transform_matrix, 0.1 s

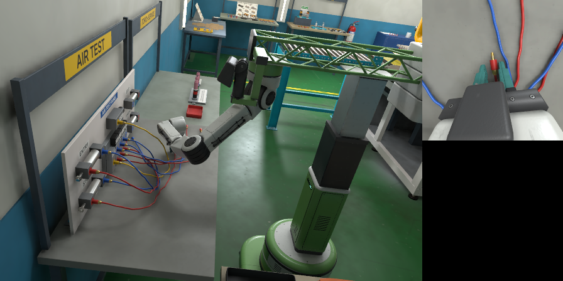R 697 -197 18, 7 -42 -90, -99 -16 0, 28. Base. Camera 545 1331 953, -2 -87 -49, -99 -4 12
matrix: 0.145 -0.987 0.069 0.697 -0.893 -0.161 -0.420 -0.197 0.426 0.000 -0.905 0.018; gripper: 0.028
base: 0.000 0.000 0.000

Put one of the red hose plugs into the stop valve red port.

matrix: 0.121 -0.991 0.059 0.694 -0.900 -0.135 -0.414 -0.199 0.418 -0.003 -0.908 0.018
